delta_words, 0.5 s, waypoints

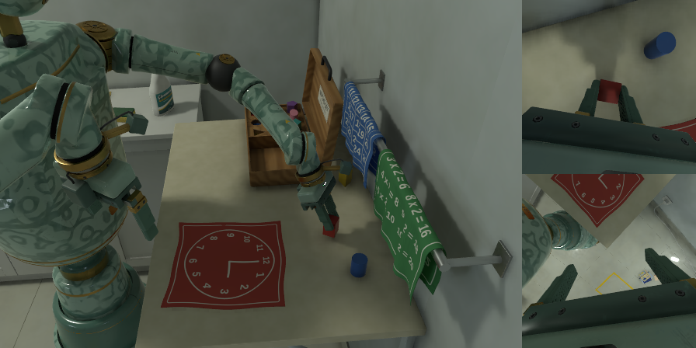R -233 455 500, 9 98 15, 86 0 -51, 110. L 147 746 790, 38 91 -20, -45 -1 -89, 30. Base. Camera 805, -2 60 80, 100 4 0

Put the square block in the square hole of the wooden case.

R right 0 L left 27 up 65 away 78 ccw 1 close 6 B500500500
